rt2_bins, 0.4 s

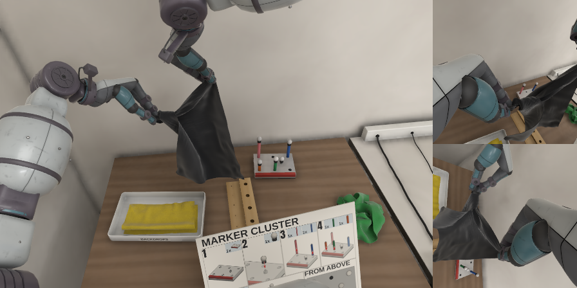R 694 129 552, 10 -53 -84, 83 51 -22, 0, tips 20 47 154, 25 63 155, 6 58 153. L 744 277 437, -29 -59 -75, -92 40 4, 0, tips 16 -47 154, 27 -61 154, 6 -60 155. Base. Camera 28 240 931, 73 -14 -66, -24 -97 -6

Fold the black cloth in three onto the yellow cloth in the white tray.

0 135 112 141 98 125 152 255 128 128 128 128 128 128 128 128 128 133 98 127 96 138 125 254 128 128 128 128 128 128 128 128 128 128 128 128
